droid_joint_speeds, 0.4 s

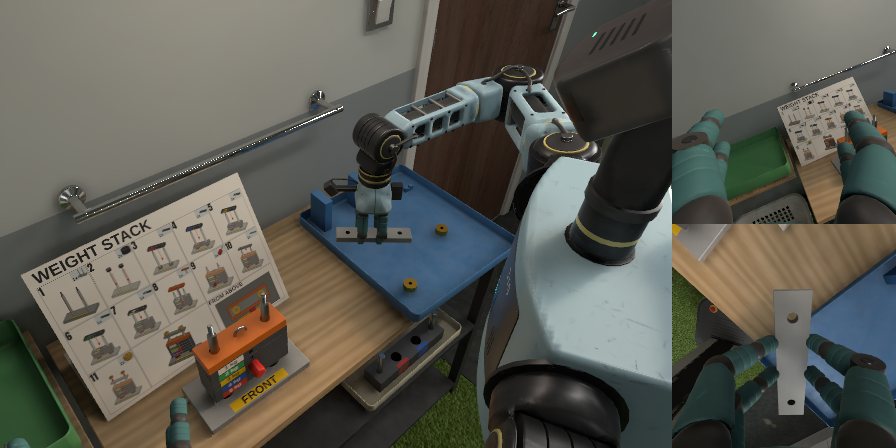R joints 80 78 -85 131 -95 88 -57, 359 -270 199, 0 0 -100, 36 -93 0, 25, tips 18 -13 130, 19 29 131, -19 29 131, -19 -13 130. L joints 4 20 45 129 -89 83 -142, 444 321 417, 77 -63 -7, -62 -72 -32, 112, tips 19 66 131, 19 -66 131, -19 -66 131, -19 66 131. Torso joints 681. Base. Camera 190 451 871, 24 -71 -66, -94 -34 3

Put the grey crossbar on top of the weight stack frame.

[0.22, -0.93, 0.02, -0.43, 0.13, 0.20, -0.01, 0.91, 0.000, 0.000, 0.000, 0.000, 0.000, 0.000, 0.000, 0.000, 0.000, 0.000, 0.000, 0.000, 0.00, 0.00, 0.00, 0.00, 0.00, 0.00, 0.01, 0.00, 0.000, 0.000, 0.000, 0.000, 0.000, 0.000, 0.000, 0.000, 0.000, 0.000, 0.000, 0.000, -0.001, 0.000, 0.000, 0.000]
